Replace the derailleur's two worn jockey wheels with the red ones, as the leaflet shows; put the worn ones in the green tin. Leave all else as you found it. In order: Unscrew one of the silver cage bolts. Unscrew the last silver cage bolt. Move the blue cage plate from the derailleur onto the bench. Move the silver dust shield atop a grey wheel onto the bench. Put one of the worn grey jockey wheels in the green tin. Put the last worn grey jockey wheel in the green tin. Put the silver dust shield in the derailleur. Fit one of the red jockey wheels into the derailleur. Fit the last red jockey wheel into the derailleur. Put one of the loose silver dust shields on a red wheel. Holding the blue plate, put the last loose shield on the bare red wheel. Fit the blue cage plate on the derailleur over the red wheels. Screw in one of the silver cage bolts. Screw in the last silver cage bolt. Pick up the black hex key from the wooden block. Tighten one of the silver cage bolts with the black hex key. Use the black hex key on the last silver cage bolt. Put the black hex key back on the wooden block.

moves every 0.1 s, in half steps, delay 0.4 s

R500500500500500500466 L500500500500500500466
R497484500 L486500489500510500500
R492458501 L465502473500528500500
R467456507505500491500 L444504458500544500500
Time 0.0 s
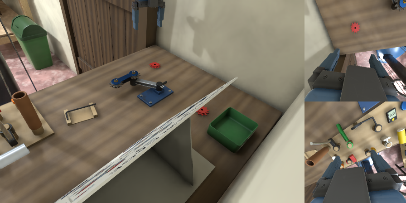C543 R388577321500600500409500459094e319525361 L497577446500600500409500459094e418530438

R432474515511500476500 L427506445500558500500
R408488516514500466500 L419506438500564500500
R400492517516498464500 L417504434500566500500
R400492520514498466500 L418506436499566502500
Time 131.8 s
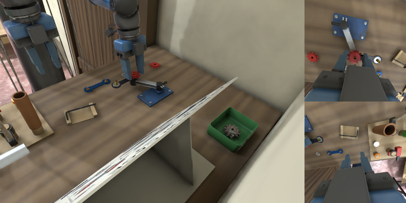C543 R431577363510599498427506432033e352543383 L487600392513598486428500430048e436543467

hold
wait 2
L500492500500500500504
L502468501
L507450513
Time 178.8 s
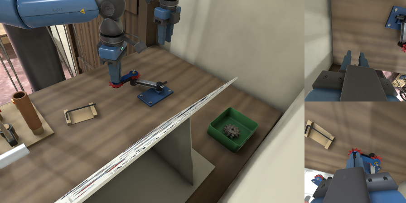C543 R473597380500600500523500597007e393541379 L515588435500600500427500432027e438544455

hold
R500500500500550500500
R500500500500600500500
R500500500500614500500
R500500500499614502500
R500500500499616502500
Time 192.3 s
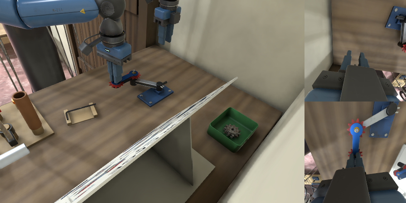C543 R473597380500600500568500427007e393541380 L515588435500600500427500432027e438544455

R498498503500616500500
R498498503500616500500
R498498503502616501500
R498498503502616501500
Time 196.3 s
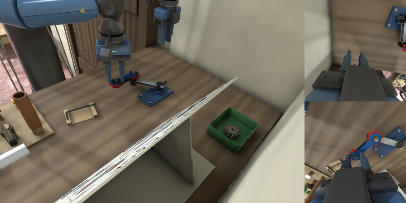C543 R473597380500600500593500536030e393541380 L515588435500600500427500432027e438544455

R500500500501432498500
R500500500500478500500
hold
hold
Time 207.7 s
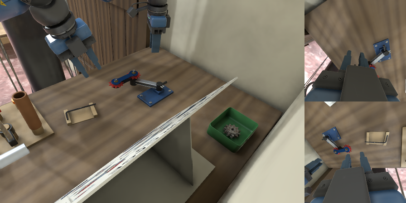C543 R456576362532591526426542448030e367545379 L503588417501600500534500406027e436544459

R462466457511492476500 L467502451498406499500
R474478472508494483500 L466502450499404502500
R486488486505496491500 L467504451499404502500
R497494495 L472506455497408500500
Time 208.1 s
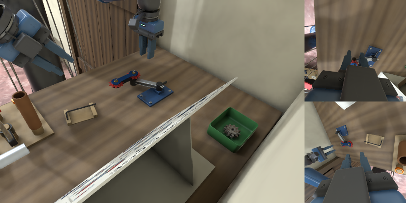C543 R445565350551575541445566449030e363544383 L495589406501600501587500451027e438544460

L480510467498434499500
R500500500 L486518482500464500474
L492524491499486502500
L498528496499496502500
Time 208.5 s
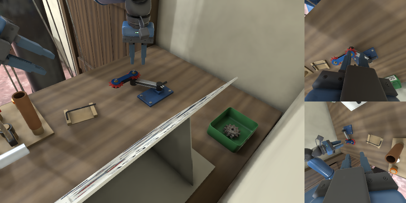C543 R441562346556569546452572450030e364545382 L488590396500600500598500521027e441544459

L500518500
hold
hold
L500500500
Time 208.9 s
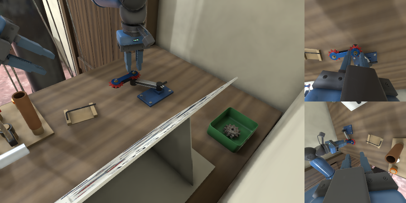C543 R441562346556569546452572450030e364545382 L486595393500600500593500537027e441544458

hold
hold
hold
hold
L500500500500550500500
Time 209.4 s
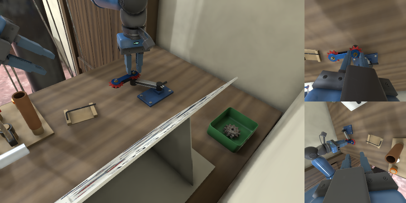C543 R441562346556569546452572450030e364545382 L486596393500600500593500537020e441544458

L500500500500600500500
L500500500500614500500
L500500500500614500500
L500500500500616500500
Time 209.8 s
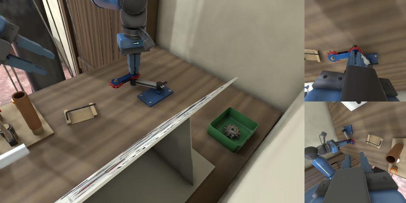C543 R441562346556569546452572450030e364545382 L486596393500600500595500532007e441544458

L500498500500616500500
L500498500500616500500
L500498500500616500500
L500498500500616500500
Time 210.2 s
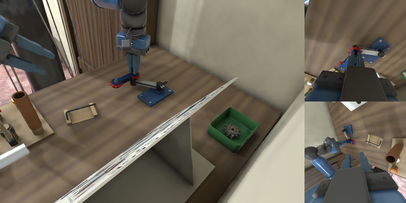C543 R441562346556569546452572450030e364545382 L486596393500600500585500448007e441544459

L500498500500616500500
L500498500500616500500
L500498500500614500500
L500498500500614500500
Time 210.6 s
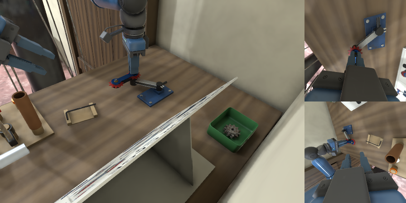C543 R441562346556569546452572450030e364545382 L486596393500600500512500401007e441544459

L500498500500616500500
L500498500500618500500
L500498500500616500500
L500498500500614500500
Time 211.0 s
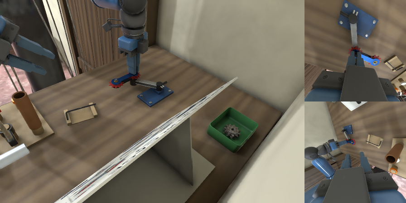C543 R441562346556569546452572450030e364545382 L486596393500600500431500427007e441544459

L500498500500616500500
L500498500500616500500
L500498500500616500500
L500498500500616500500
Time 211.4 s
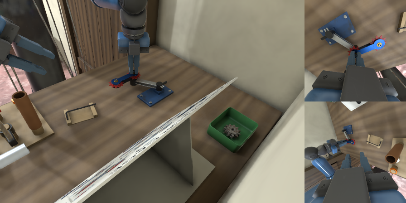C543 R441562346556569546452572450030e364545382 L486596393500600500400500508007e441544459

L500498500500616500500
L500498500500616500500
L500498500500616500500
L500498500500616500500
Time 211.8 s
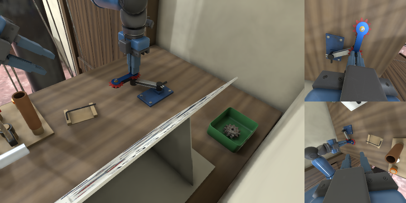C543 R441562346556569546452572450030e364545382 L486596393500600500444500583007e441544459

L500498500500608500523
L500498500500570500500
L500498500500520500500
L500498500500458500500
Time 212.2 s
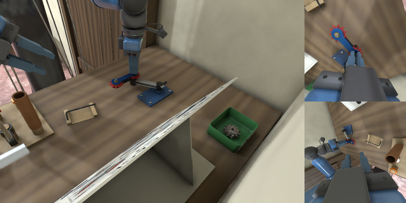C543 R441562346556569546452572450030e364545382 L486596393500600500530500596007e441544459

L499498502500408500500
L499500502500388500500
L500500500500384500500
L500500500500382500500
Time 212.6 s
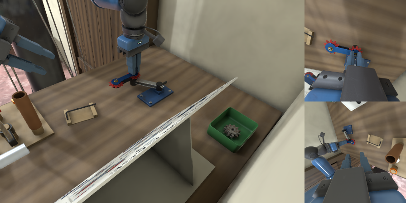C543 R441562346556569546452572450030e364545382 L486596393500600500561500579025e441544458

L500500500500382500500
L500500500500384500500
L500500500500384500500
L500500500500384500500
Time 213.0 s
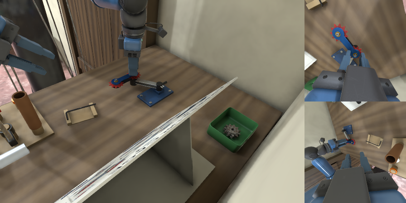C543 R441562346556569546452572450030e364545382 L486596393500600500481500598030e441544459

L499498502500384500500
L499498502500384500500
L500500500500384500500
L500500500500384500500
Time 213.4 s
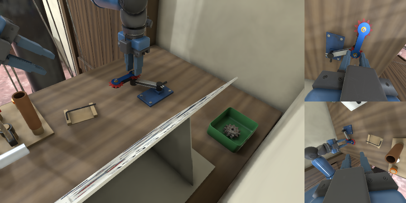C543 R441562346556569546452572450030e364545382 L487596393500600500411500546030e441544459

L500500500500384500500
L500500500500382500500
L500500500499384502500
L500498500499384502500
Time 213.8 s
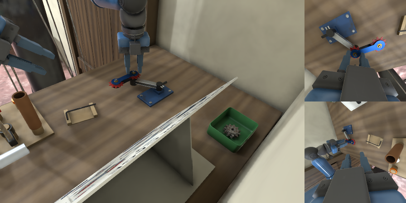C543 R441562346556569546452572450030e364545382 L486596393500600500408500460030e441544459

L500498500500384500500
L500500500500384500500
L500500500500384500500
L500500500500384500500
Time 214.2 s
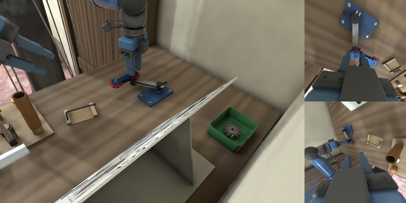C543 R441562346556569546452572450030e364545382 L486596393500600500474500403030e441544459

L498500499500384500500
L500500500500384500500
L500498500500384500470
L500498500500382500500
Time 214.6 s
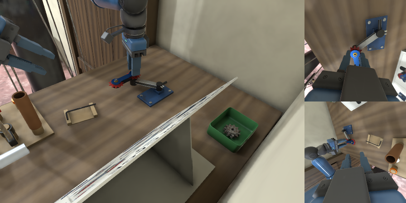C543 R441562346556569546452572450030e364545382 L486596393500600500560500420030e441544459

L500500500500392500500
L500500500500434500500
hold
L500500500501496498500
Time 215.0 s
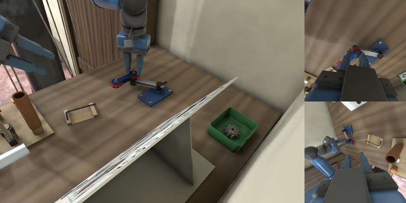C543 R441562346556569546452572450030e364545382 L486596393500600500600500497030e441544458

hold
hold
hold
L500500500500550500500
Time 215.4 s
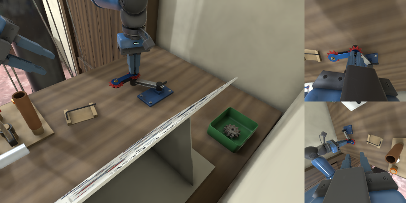C543 R441562346556569546452572450030e364545382 L486596393500600500593500537007e441544458

L500500500500600500500
L500500500500616500500
L500500500500614500500
L500500500500614500500
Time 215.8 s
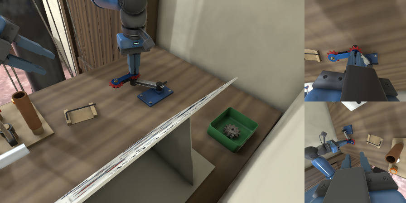C543 R441562346556569546452572450030e364545382 L486596393500600500595500532007e441544458

L500500500500616500500
L500500500500616500500
L500500500500616500500
L500500500500616500500
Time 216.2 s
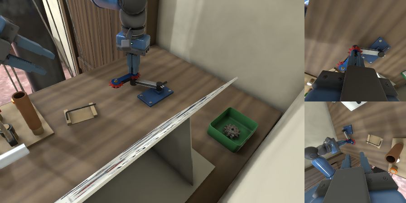C543 R441562346556569546452572450030e364545382 L486596393500600500585500448007e441544459

L500500500502616501500
L500500500502616501500
L500500500500616500500
L500500500500616500500
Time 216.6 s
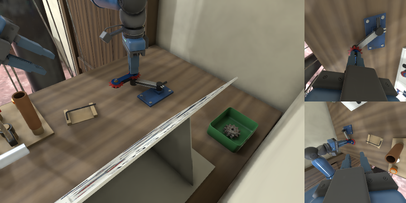C543 R441562346556569546452572450030e364545382 L486596393500600500513500401007e441544459

L500500500500616500500
L501500498500616500500
L501500498500616500500
L500500500500616500500
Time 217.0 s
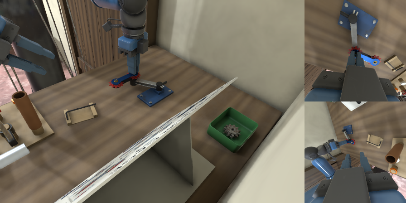C543 R441562346556569546452572450030e364545382 L486596393500600500431500428007e441544459

L500500500500616500500
L500500500500616500500
L500500500500616500500
L498500499500616500500
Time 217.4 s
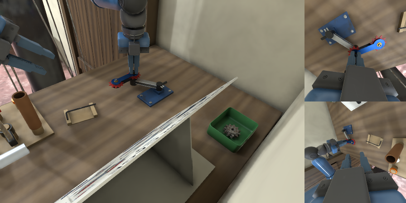C543 R441562346556569546452572450030e364545382 L486596393500600500400500509007e441544459

L498500499500616500500
L500500500500614500500
L500500500500614500500
L500500500500616500500
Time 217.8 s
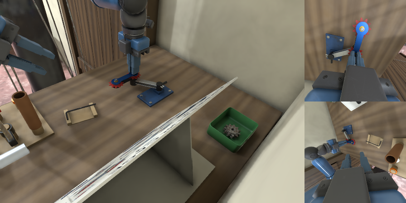C543 R441562346556569546452572450030e364545382 L486596393500600500444500583007e441544459

L500500500500610500523
L500500500500570500500
L500500500500520500500
L500500500500458500500
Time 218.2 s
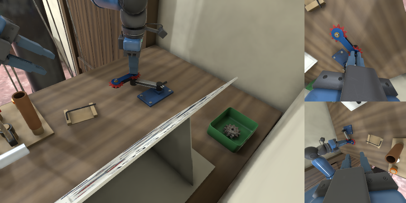C543 R441562346556569546452572450030e364545382 L486596393500600500529500596007e441544459

L500500500500408500500
L500500500500388500500
L500500500500384500500
L499500502500382500500
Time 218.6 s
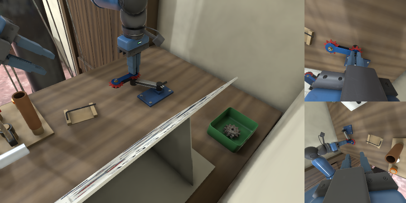C543 R441562346556569546452572450030e364545382 L486596393500600500561500579020e441544459

L499500502500384500500
L500498500500384500500
L500498500500384500500
L500500500500384500500
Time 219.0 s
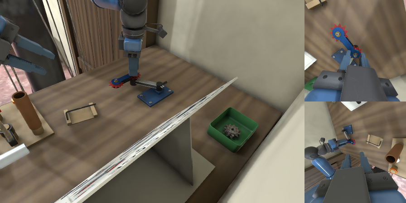C543 R441562346556569546452572450030e364545382 L486597393500600500481500598030e441544459

L500500500500384500500
L500500500500384500500
L500500500500384500500
L500500500500382500500
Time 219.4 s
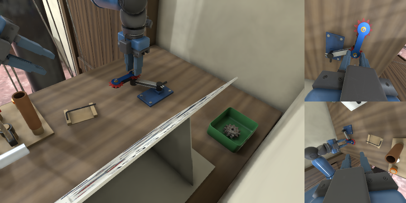C543 R441562346556569546452572450030e364545382 L486596393500600500411500546030e441544459

L500500500500382500500
L500500500500384500500
L500498500500384500500
L500498500500384500500
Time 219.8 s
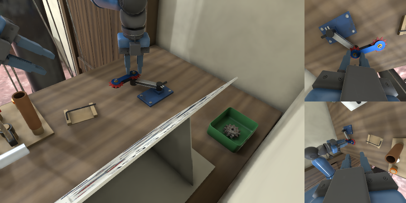C543 R441562346556569546452572450030e364545382 L486597393500600500408500460030e441544459

L500500500498384499500
L500500500498384499500
L500500500499384502500
L500500500499384502500
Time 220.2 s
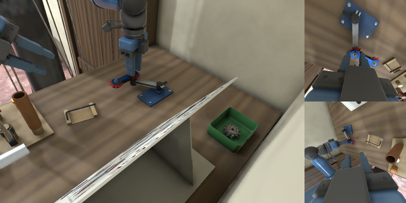C543 R441562346556569546452572450030e364545382 L486596393500600501475501403030e441544458

L499500502500384500500
L499498502500384500500
L498498499500384500470
L500500500500384500500
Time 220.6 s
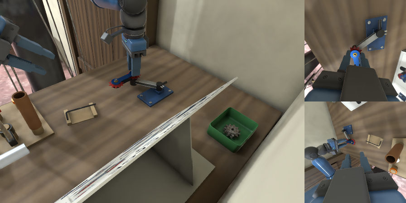C543 R441562346556569546452572450030e364545382 L487597393500600500560500420030e441544459

L500500500500392500500
L500500500500432500500
hold
hold
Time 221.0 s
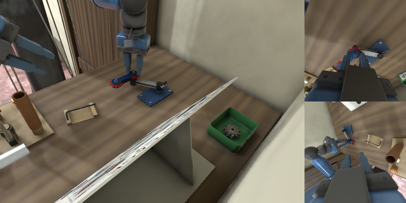C543 R441562346556569546452572450030e364545382 L486596393500600500600500496030e441544459

hold
L500500500500500500500
hold
hold
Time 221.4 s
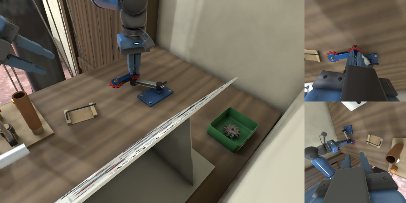C543 R441562346556569546452572450030e364545382 L486597393500600500593500537008e441544459

L500500500500550500500
L500500500500598500500
L500500500500614500500
L500500500500616500500
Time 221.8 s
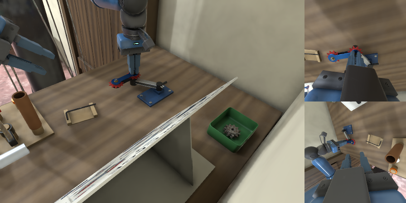C543 R441562346556569546452572450030e364545382 L486597393500600500593500537007e441544459

L500500500500616500500
L500500500500616500500
L500498500500616500500
L500498500500616500500
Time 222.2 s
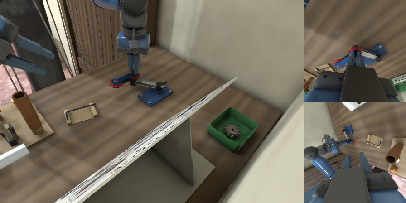C543 R441562346556569546452572450030e364545382 L486597393500600500595500467007e441544459

L500498500500616500500
L500498500500616500500
L500498500500616500500
L500498500500616500500
